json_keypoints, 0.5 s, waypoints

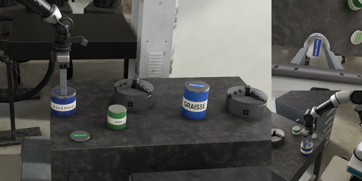R 455 138 103, 0 0 -100, 0 -100 0, 62. Camera 417 -1531 900, 18 88 -43, 98 -17 6
{"arm": {"points": [454.8, 138.1, 222.9, 455.1, 179.2, 102.9, 455.2, 96.9, 102.9]}}

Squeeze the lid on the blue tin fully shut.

{"arm": {"points": [455.2, 138.1, 234.0, 455.2, 179.3, 114.0, 455.2, 96.9, 114.0]}}
